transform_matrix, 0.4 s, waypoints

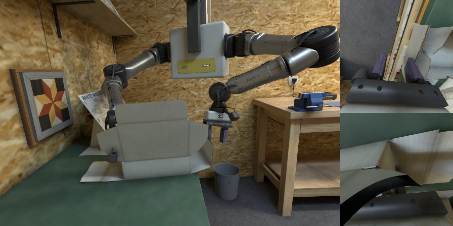R 597 -113 23, -13 -7 -99, 49 -87 0, 3. L 418 169 82, 22 -6 -97, 48 -86 16, 45. Base. Camera 1078 301 343, -88 -42 -22, -42 91 -6
right matrix: 0.861 0.490 -0.133 0.597 0.485 -0.872 -0.072 -0.113 -0.151 -0.003 -0.988 0.023; gripper: 0.003
left matrix: 0.847 0.482 0.224 0.418 0.505 -0.861 -0.056 0.169 0.166 0.160 -0.973 0.082; gripper: 0.045
base: 0.000 0.000 0.000

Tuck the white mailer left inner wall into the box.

right matrix: 0.858 0.498 -0.127 0.595 0.495 -0.867 -0.059 -0.110 -0.140 -0.013 -0.990 0.019; gripper: 0.001
left matrix: 0.861 0.491 0.132 0.430 0.486 -0.871 0.069 0.165 0.149 0.005 -0.989 0.085; gripper: 0.070
